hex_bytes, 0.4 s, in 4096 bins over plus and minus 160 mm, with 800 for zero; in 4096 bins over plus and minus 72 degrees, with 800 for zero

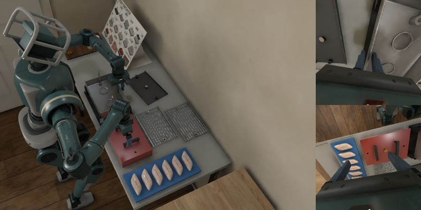R -118 1289 863, 0 100 0, -46 0 89, 110. L -174 1432 1274, 1 100 1, -89 1 -46, 20. Base. Camera 2319, 2 78 63, 100 -3 0

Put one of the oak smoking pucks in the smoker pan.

8008008008008008000007488025F9800800800D1E800800800
